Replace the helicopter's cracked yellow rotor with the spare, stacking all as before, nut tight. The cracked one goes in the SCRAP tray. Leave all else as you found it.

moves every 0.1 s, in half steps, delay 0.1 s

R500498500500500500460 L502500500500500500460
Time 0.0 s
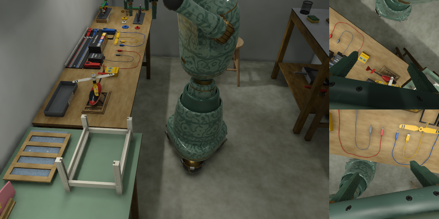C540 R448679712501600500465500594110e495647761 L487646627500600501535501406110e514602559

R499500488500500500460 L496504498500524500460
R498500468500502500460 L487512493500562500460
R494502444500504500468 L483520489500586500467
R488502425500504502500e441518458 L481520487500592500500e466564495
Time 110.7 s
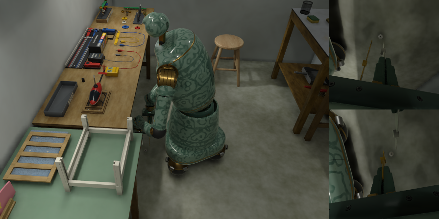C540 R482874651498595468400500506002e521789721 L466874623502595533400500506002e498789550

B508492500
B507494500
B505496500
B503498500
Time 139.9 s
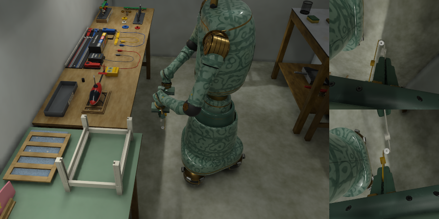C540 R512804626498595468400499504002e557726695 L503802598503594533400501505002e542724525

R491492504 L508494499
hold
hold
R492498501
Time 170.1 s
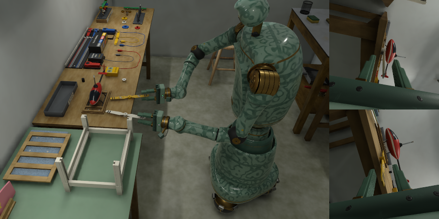C540 R476746576401500483500400500038e559711642 L473746530403500523500400500038e596742495

R537498506 L535498491
R549496503501498497500 L544492485498500496500
R555494500505498491500 L548484479499500492500
R554486489507496482500e506484530 L542476471497500484500
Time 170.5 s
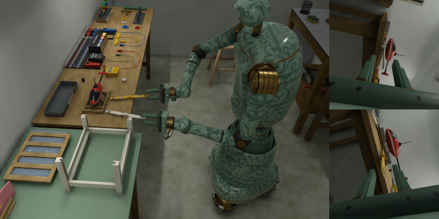C540 R485745577402503482498400499038e563712648 L482745528403502523498400501038e602741483

R553476477511494471500e493472525 L533464466495500474500
R552470464516492461500e483468516 L525454458493500464500e442438366
R551466458517490453500e476466504 L521446449489500455500e427424377
R561466456518488446500e467464490 L523440442486500447500e421408393
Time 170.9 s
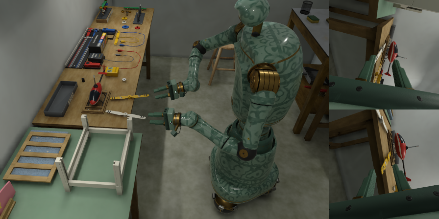C540 R497740572406529479473404489038e560705651 L488736519406525522476403505038e592729455

R572466455521488443500e463464475 L529436437486500443500e424402411
R586466458524488439500e460466463 L538434431486500443500e437404429
R599466461523486438500e457464451 L546434430486500443500
R606468469522486440500e455452447 L557436430486500443500
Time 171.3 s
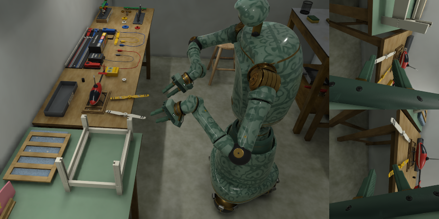C540 R514733563430568480437427472038e552698644 L496723505425563518438423515038e578708439

R609470474523486442500e451428447 L564438426486500443500
R613470479523488442500e453414446 L568440425486500443500
R618468486523488442500e462416447 L571440428488500447500
R612470491521482449500e475432452 L573440431488498448500
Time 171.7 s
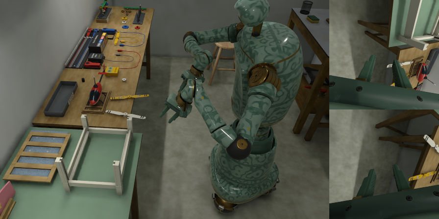C540 R538726558467594489417466455038e542681633 L510710489458590510413457522038e575685429

R599472492518476457500e484450459 L573440431489498450500
R578480494516466467500e491474465 L562446442491498458500
R557488497512456477500e495494474 L550456454492498466500
R539496498506446489500e498512481 L535468470496500476500
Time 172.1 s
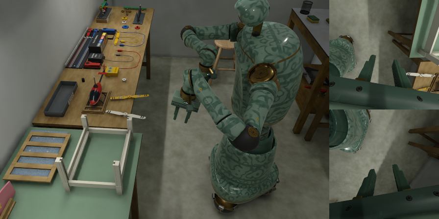C540 R557721556496600499424496435038e540675626 L525698475490599502403490524038e577670425

R525502498502440495500e503524486 L521478482498500486500e507470495
R514504498502446499500e504524489 L511488491499500492500
R513504499500456500500
R508504499500470500500
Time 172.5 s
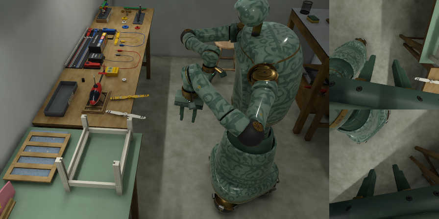C540 R562722556500600500457500410038e541680624 L529695471500600500403500524038e578666424

R504502500500482500500
R504500500500490500500 L500498500
hold
hold
